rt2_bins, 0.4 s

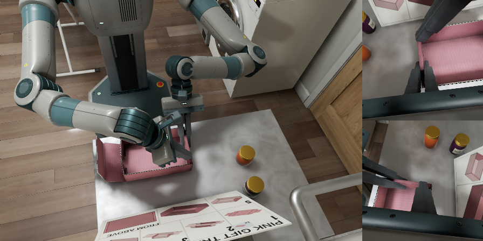R 718 133 77, 4 56 -83, 100 -6 1, 0. L 657 147 36, 59 -3 -81, -5 -100 -1, 9. Base. Camera 1028 -6 804, -51 18 -84, 24 97 6

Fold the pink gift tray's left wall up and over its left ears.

0 128 127 125 128 128 128 255 128 128 128 128 128 128 241 128 128 128
